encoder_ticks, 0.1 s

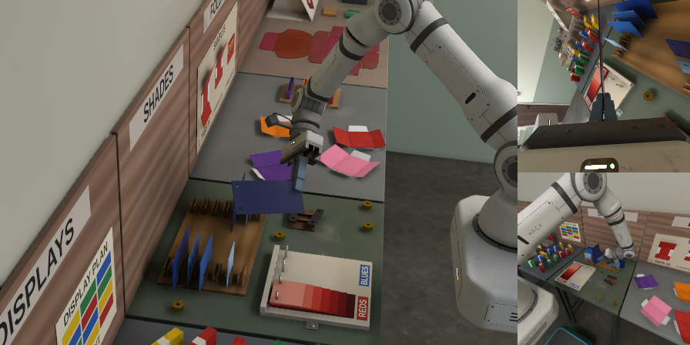R joints 34 52 98 45 77 83, 519 -125 150, -1 84 -54, 54 -45 -71, 2. Torso joints 603. Base. Camera 413 1366 1067, 11 -85 -51, -99 -16 5
2437,2635,3163,2560,2924,2994,2,603,0,0,2048

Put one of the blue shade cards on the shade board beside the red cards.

2457,2630,3256,2602,2922,3001,0,603,0,0,2048
